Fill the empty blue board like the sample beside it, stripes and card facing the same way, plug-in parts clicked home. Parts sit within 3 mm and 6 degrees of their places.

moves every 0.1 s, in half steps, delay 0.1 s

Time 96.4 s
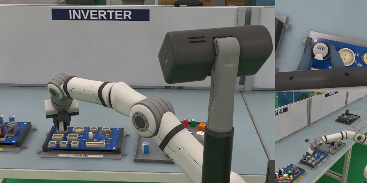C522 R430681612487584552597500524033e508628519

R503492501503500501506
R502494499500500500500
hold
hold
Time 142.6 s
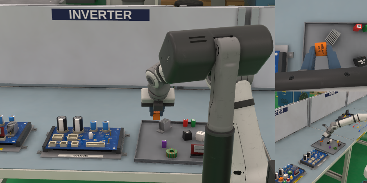C522 R513672614498584554600499506023e553591503

R418492486500460500500
R419492488500460500500
R419492485501458502500
R421492484499458503500
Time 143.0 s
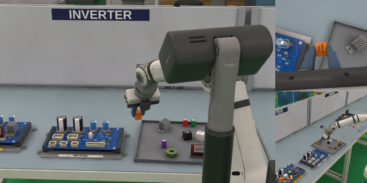C522 R496670611483584551594499534023e549592503

R419492485498458501500
R419494485500458500500
R419492485500458500500
R421492484500460500500
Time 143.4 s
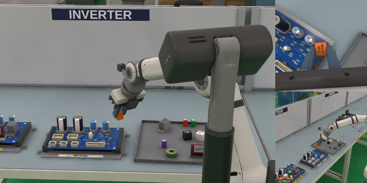C522 R479669608468584543580500560023e546594505

R421492484500460500500
R421492484501460502500
R421490481501458502500
R421492481500458500500
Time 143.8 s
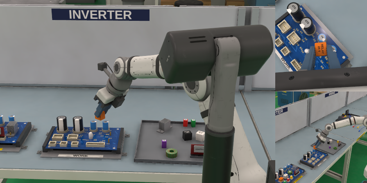C522 R463668604457584532560500580023e540598509

R423492483500458500500
R423492483498460501500
R423494483498460501500
R417502482500458500500
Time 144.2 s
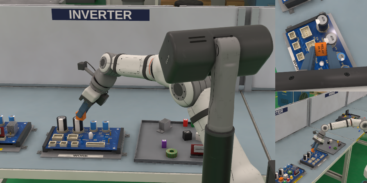C522 R447666601450585518534500594023e533604515

R414514481501460502500
R425540483501468502500
R443560488501478502500
R467558494500488500500
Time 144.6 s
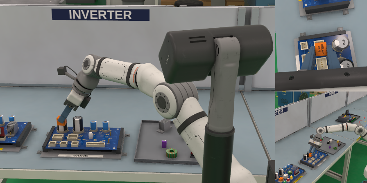C522 R431671597447584505509500600023e523616522

R488542496
R499518498
hold
hold
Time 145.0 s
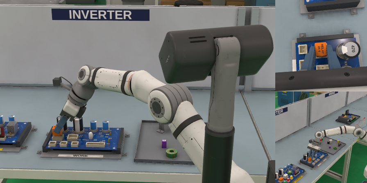C522 R428679597447584503506500600023e520620524

hold
R502502499499500503500
R503506498499498503500
R503508498
R502508499
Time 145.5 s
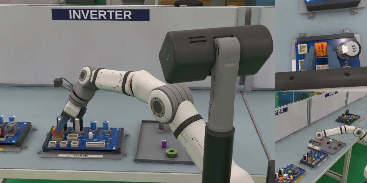C522 R429680596446584503505500600023e520620524

R502512499
R502516499501500497500
R502524499499500496500
R502532499498500494500
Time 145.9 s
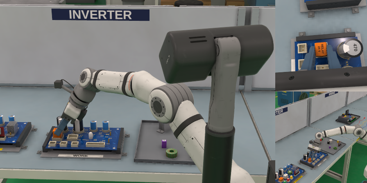C522 R429681596446584503505499600023e520620524

R503542501497500492500
R503548501
R503548501
hold
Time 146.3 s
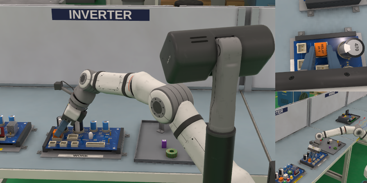C522 R429682596446584503505499600023e520620524

R503530501
R502516499498500494500
R502504499499500498500
R500496500
R500492500498500501500
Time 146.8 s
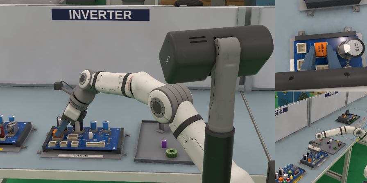C522 R429682596446584503505500600023e520620524

hold
hold
R502492499501500502510
R502492499501500502505
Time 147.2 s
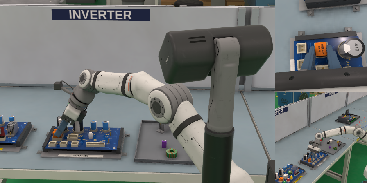C522 R429682596446584503505500600023e520620524

hold
hold
hold
hold
